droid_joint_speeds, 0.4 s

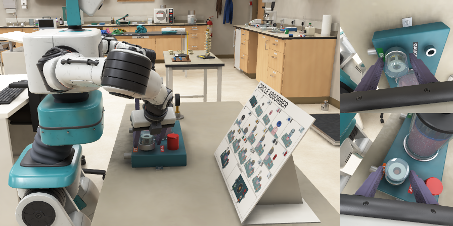R joints 105 59 -126 135 -73 34 -43, 280 -70 72, -11 64 -76, 99 17 0, 67. L joints 79 76 -88 135 97 -67 -40, 303 189 72, -4 -40 -92, 100 -9 0, 67. Torso joints 324. Base. Camera 214 -1178 506, 12 95 -29, 99 -13 -1

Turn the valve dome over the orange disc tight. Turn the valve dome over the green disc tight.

[-0.04, -0.30, 0.21, -0.24, 0.32, 0.40, -0.47, 0.48, 0.15, -0.44, -0.02, 0.10, -0.35, -0.49, 0.63, 0.48, 0.000, 0.000, 0.000, 0.000]
